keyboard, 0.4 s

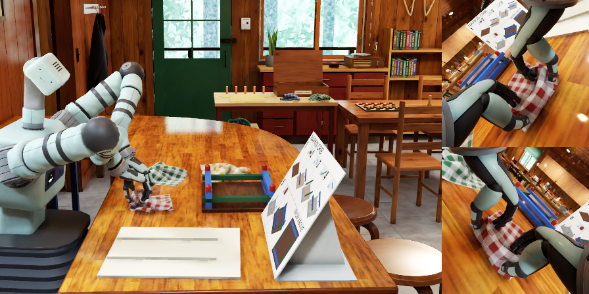R -268 596 1688, -3 99 11, 96 -1 28, 29, tips 13 18 105, 17 60 106, 4 60 106. L -269 596 1766, -2 99 -10, -96 1 27, 28, tips 13 -19 104, 18 -60 105, 4 -59 105. Base. Camera 1626, 0 24 97, 100 0 0

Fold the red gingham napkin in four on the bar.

R> r8 w1 x1 L> d1 r9 x1
